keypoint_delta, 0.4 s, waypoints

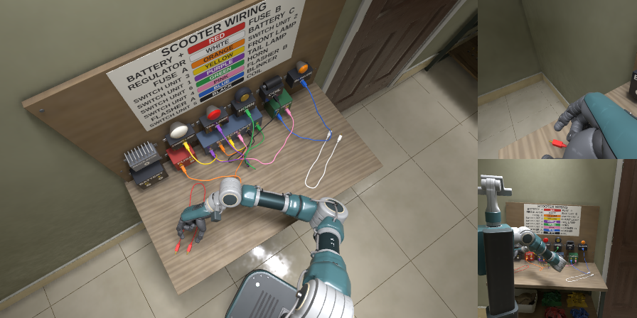R -166 984 78, -16 69 -70, -98 -1 22, 22, tips 15 22 125, 15 73 125, 6 43 74, -10 40 66, -22 39 60. Base. Camera 1127, 0 94 34, 100 0 0

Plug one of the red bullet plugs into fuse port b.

R499585500496499501505499499t500501500i500499500m500500500r500500500l500500500 B500500500
